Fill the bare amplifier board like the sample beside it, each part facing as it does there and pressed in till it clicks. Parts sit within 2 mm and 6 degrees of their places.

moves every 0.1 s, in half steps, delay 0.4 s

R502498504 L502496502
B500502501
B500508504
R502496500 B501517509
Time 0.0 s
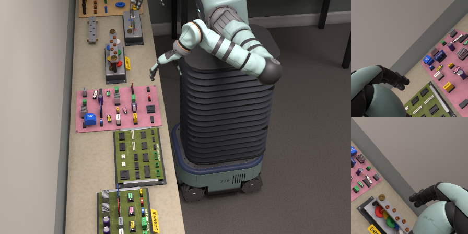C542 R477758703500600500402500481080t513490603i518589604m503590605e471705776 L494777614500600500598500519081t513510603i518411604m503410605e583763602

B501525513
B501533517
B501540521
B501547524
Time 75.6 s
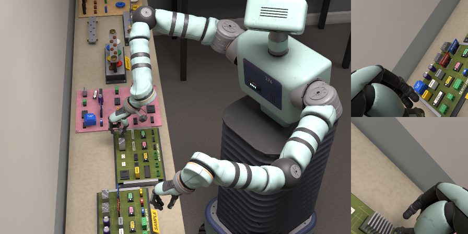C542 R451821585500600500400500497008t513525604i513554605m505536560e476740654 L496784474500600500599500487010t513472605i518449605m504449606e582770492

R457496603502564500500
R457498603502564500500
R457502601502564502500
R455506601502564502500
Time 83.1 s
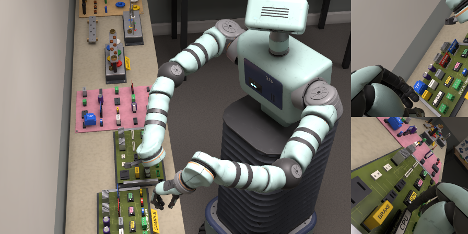C542 R478829550500600501488499599031t512508605i513567605m505538553e500760593 L497784474500600500599500487010t513472605i518449605m504449606e582770492

R502506506
R502506506
R500504506
R500502504
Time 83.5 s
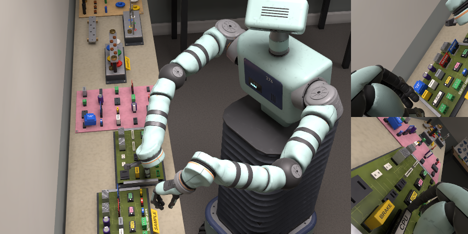C542 R478830550501600503488497599032t512508605i513567605m505538553e501761592 L497784474500600500599500487010t513472605i518449605m504449606e582770492

hold
hold
Rt502515499i501486498
Rt501507500i500493500
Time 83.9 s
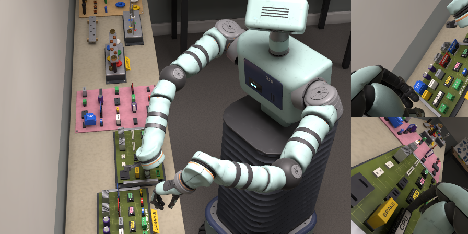C542 R478832550501600503488497599032t512508605i513567605m505538553e501762592 L497784474500600500599500487010t513472605i518449605m504449606e582770492

Rt500499500i501500500
Ri500501500
Rt500498500i500501500
Rt500497500i500501500
Rt500495500i500503500
Rt500494500i500503500
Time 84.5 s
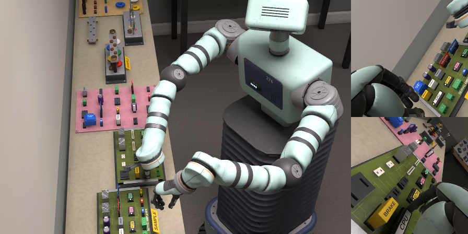C542 R478832550501600503488497599032t512508605i513568606m505538553e502763592 L497784474500600500599500487010t513472605i518449605m504449606e582770492

Rt500493500
Rt500492500
Rt500491500
R502490504t501491499
R502478504t501490499
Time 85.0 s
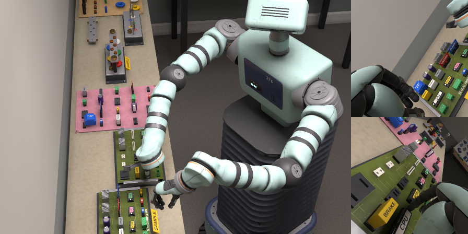C542 R478832550501600503488498599035t512507605i513572606m505538553e502763592 L497784474500600500599500487010t513472605i518449605m504449606e582770492

R502478504t500495499i500501500m500500501
R504486504496498500500t500503500i500502500m500499505
R504492504494498502500t500506501m500498506
Rm500499506
Rt500503500m500500505
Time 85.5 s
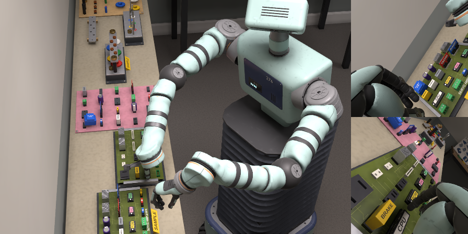C542 R478830550501600503488498599041t512501605i513572606m505538553e501761592 L497784474500600500599500487010t513472605i518449605m504449606e582770492

Rt500499500i500501500m500501504
Rt500503500i500496500
Rt500508500i500490500
Rt500510500i500490500
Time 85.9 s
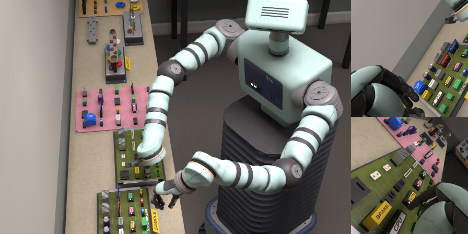C542 R478828550500600500487500599039t512503605i513574606m505536558e499759593 L497784474500600500599500487010t513472605i518449605m504449606e582770492

Rt500509500i500490500
Rt500508500i500495500
Rt500501499i500495499
Rt501505499i501491498m500500498
